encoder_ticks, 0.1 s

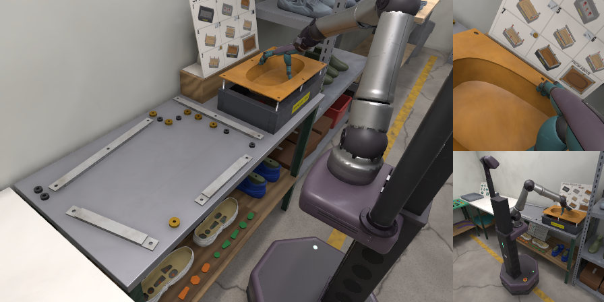R joints 67 30 26 91 28 38 -62, 496 -323 954, 4 8 -100, 100 -3 3, 96, tips 16 -17 118, 21 130 107, 4 130 108, -12 130 105, -31 125 83. Torso joints 601. Base. Camera 0 777 1509, 42 -65 -64, -81 -59 7
2813,2387,2344,3089,2363,2484,1339,96,16,-17,118,21,130,107,4,130,108,-12,130,105,-31,125,83,601,0,0,2048

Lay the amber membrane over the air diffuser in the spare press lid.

2810,2383,2343,3092,2360,2479,1340,96,25,-57,79,24,139,100,3,152,92,-22,149,86,-31,125,83,601,0,0,2048
